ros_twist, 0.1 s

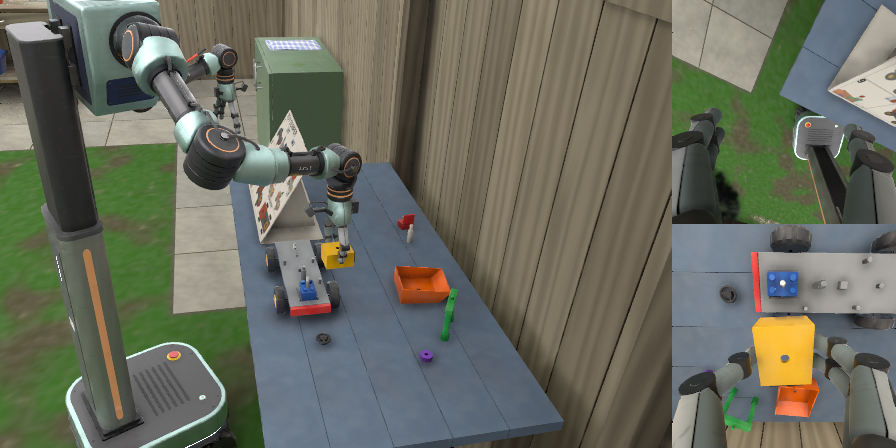R 368 -526 980, 1 0 -100, 34 94 0, 50, tips 0 -33 145, 12 34 146, -12 34 146. L 513 335 991, 0 0 -100, 0 -100 0, 126, tips 0 75 145, 12 -74 147, -12 -74 147. Base. Camera -378 -1505 1778, 52 69 -51, 81 -58 4

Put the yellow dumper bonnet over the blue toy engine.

right_twist: {linear: {x: -0.001, y: 0.004, z: 0.002}, angular: {x: 0.00, y: 0.00, z: 0.00}}
right_gripper: {position: 0.036}
right_thumb: {thumb_x: 0.000, thumb_y: 0.000, thumb_z: 0.000}
right_index: {index_x: 0.000, index_y: 0.000, index_z: 0.000}
right_middle: {middle_x: 0.000, middle_y: 0.000, middle_z: 0.000}
left_twist: {linear: {x: -0.001, y: 0.004, z: -0.001}, angular: {x: 0.00, y: 0.00, z: 0.00}}
left_gripper: {position: 0.126}
left_thumb: {thumb_x: 0.000, thumb_y: 0.000, thumb_z: 0.000}
left_index: {index_x: 0.000, index_y: 0.000, index_z: 0.000}
left_middle: {middle_x: 0.000, middle_y: 0.000, middle_z: 0.000}
cmd_vel: {linear: {x: -0.105, y: 0.079}, angular: {z: -0.21}}
